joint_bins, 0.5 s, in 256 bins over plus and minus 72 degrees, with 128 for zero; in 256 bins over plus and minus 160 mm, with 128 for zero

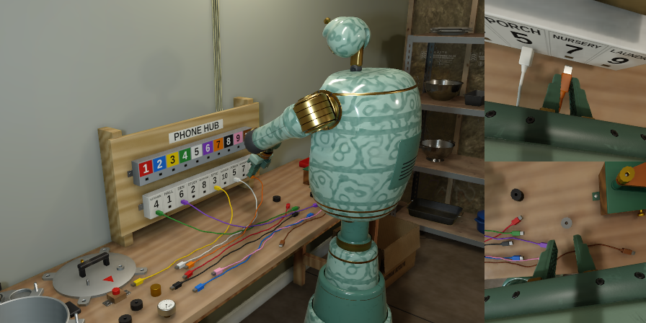R joints 94 80 -126 141 -157 70 -131, 316 -304 203, 34 5 -94, 11 -99 -1, 26. L joints 64 -7 -90 59 56 -82 101, 542 -73 136, 52 0 -86, 0 -100 0, 14. Torso joints 449. Base. Camera -653 1362 818, 62 -72 -32, -76 -65 -2

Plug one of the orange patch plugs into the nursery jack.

128 128 128 128 128 128 128 61 128 126 128 123 128 131 126 1 128 128 128 128
